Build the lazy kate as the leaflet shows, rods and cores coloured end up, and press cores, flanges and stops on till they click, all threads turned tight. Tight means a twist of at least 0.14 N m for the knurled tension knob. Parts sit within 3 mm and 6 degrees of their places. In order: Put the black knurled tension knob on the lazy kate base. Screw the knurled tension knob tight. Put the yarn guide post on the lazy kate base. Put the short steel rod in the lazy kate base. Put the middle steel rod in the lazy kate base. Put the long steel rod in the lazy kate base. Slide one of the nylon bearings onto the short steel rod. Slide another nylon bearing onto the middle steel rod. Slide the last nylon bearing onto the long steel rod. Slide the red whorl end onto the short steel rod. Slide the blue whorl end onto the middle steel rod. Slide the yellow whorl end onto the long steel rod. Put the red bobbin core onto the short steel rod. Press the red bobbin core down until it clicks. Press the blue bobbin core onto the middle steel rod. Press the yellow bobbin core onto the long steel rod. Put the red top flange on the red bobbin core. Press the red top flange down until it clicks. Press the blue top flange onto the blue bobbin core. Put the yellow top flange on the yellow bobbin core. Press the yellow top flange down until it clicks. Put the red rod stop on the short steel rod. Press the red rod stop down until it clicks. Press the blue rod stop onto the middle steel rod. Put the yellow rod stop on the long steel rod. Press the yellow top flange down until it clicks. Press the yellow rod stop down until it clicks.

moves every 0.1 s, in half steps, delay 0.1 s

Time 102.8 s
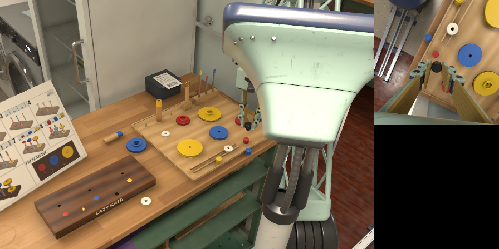C538 R563730549502600502410501544028e567551475

R409498429496474503500
R408498427497474505500
R407500429497474505500
R407500429497474505500
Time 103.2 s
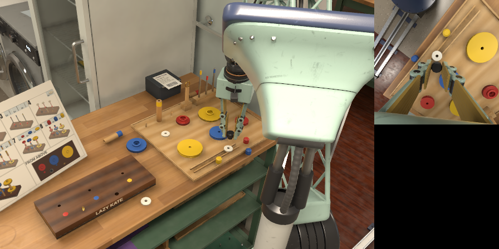C538 R544729534502600502404501527028e558548467

R407500429494474503500
R409498429494472503500
R409500431497472505500
R409500429497474505500
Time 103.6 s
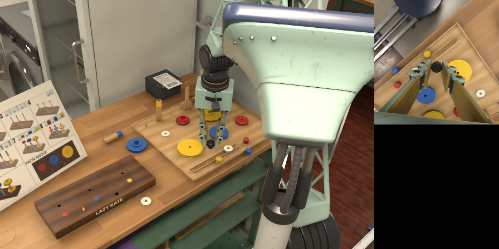C538 R525729519502600502400502508028e548545458

R407498429497474505500
R407498429495474505500
R409500429495474505500
R407500429495474505500
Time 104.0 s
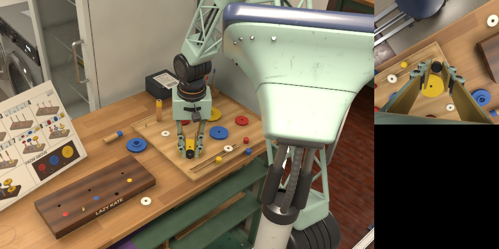C538 R507729505502600502401502489028e539544450

R407500429495474505500
R407500429495472505500
R407500429495472505500
R407498429497474505500
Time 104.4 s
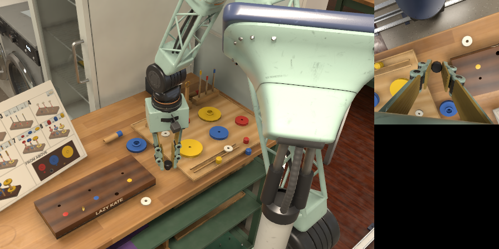C538 R488728490502600502404502471028e530544443

R407498429497474505500
R406500427495474505500
R407500429494474503500
R405500429494474503500
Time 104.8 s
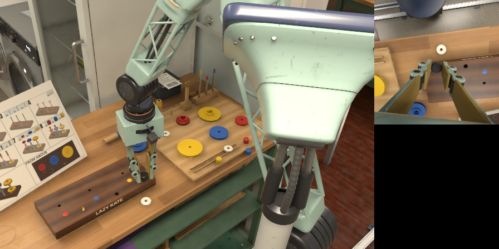C538 R469728476502600502411503454028e521545436

R405498429494474503500
R407500429495476505500
R409500429497478505500
R409500431497484505500
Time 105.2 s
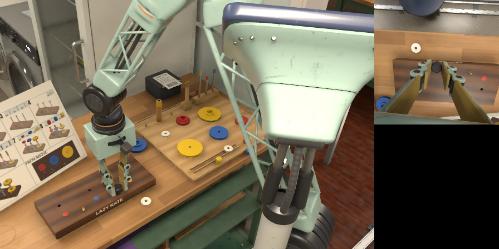C538 R450728461502600502421502439028e511547429

R414500436496490503500
R432500451
R453500467497498505500
R475500483
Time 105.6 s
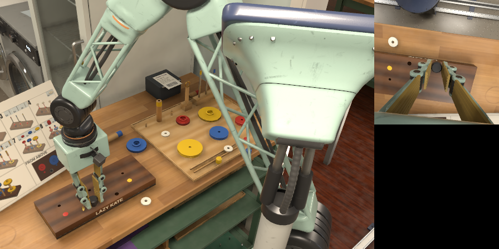C538 R436727450502600501423502436028e503550424

hold
hold
R500500502498500500500
R500500500
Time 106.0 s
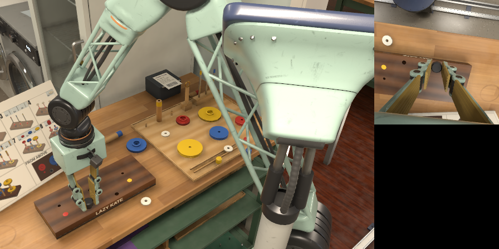C538 R435728450500600500424500436028e503550424

hold
hold
hold
R494502503
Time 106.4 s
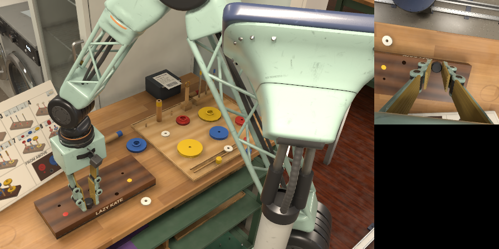C538 R435728450500600500424500436028e503550424

R489504506
R479506509
R473504512
R477506509
